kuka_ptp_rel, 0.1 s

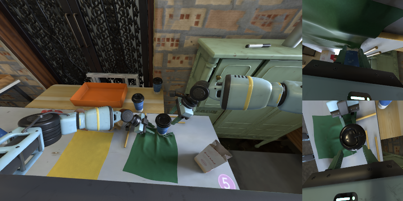R joints 115 36 -111 100 105 -51 -35, 489 -95 177, 0 40 -92, 100 1 0, 60. L joints 84 29 -98 83 108 -33 121, 485 13 40, 1 -71 -70, 100 -1 4, 35. Torso joints 460. Base. Head 3 45. Camera 161 4 629, 71 4 -71, 5 -100 0

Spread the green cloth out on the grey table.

R: PTP_REL {A1 -0.11, A2 -2.04, A3 0.34, A4 -2.24, A5 2.29, A6 -0.89, A7 -4.16}
L: PTP_REL {A1 0.22, A2 0.60, A3 -0.17, A4 0.84, A5 -0.22, A6 0.12, A7 0.37}
